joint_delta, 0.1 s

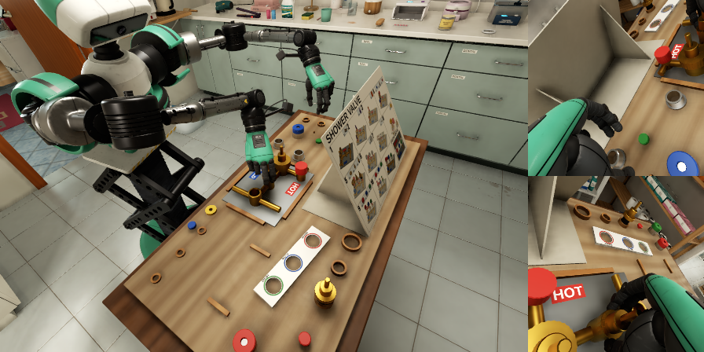R joints 111 9 -111 89 77 -99 139, 516 -31 71, 0 0 -100, 48 -88 0, 28, tips 9 24 124, 25 68 125, 5 67 125, -10 42 57, -22 42 51. L joints 95 62 -80 87 101 -61 -24, 595 272 145, 0 0 -100, -70 71 0, 47, tips 15 -15 124, 23 -77 125, 6 -78 125, -10 -40 66, -21 -39 59. Torso joints 204. Base. Camera 738 -545 604, -30 66 -69, 94 34 -8

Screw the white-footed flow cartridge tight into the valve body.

R501502499503492509487485t515528491i497486496m500488495r500500500l500500500 L499499500497501500498500t500500500i500500500m500500500r500500500l500500500 B500500500
